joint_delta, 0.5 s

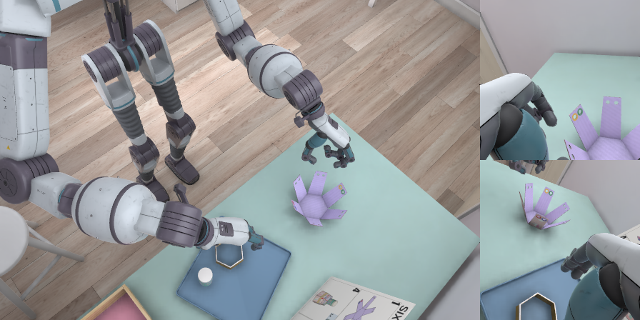R joints 35 34 -26 101 57 -76 -23, 654 -184 919, -1 -3 -100, 60 80 -4, 119, tips 21 -14 152, 30 130 153, 6 130 155. L joints 20 14 -12 113 -2 -83 60, 669 190 914, 22 -29 -93, -79 -61 0, 30, tips 24 -23 135, 24 -93 136, 9 -54 92. Torso joints 562. Base. Camera 853 -400 1932, -31 35 -88, 68 73 6

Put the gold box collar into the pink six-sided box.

R487493497478500528481494t500507502i500493501m500497500 L500500500500500500500501t500500500i500500500m500500500
